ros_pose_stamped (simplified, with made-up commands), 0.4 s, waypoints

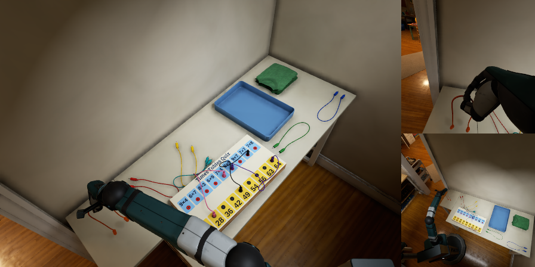R 677 -296 300, 41 23 -88, 49 -87 0, 0, tips 18 39 107, 19 50 109, 6 45 63. Base. Camera 248 27 1098, 8 -61 -79, -100 -2 -8
pose: {position: {x: 0.6768, y: -0.2957, z: 0.3002}, orientation: {x: -0.938, y: -0.246, z: -0.235, w: 0.063}}
gripper: {position: 0.0000}
thumb: {thumb_x: 0.0179, thumb_y: 0.0390, thumb_z: 0.1069}
index: {index_x: 0.0194, index_y: 0.0503, index_z: 0.1087}
middle: {middle_x: 0.0064, middle_y: 0.0454, middle_z: 0.0625}
base: {forward: 0.0000, left: 0.0000, turn_left: 0.000}

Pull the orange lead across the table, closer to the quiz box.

pose: {position: {x: 0.6770, y: -0.2977, z: 0.3011}, orientation: {x: -0.938, y: -0.247, z: -0.235, w: 0.063}}
thumb: {thumb_x: 0.0198, thumb_y: 0.0579, thumb_z: 0.0938}
index: {index_x: 0.0232, index_y: 0.0326, index_z: 0.0944}
middle: {middle_x: 0.0064, middle_y: 0.0446, middle_z: 0.0632}
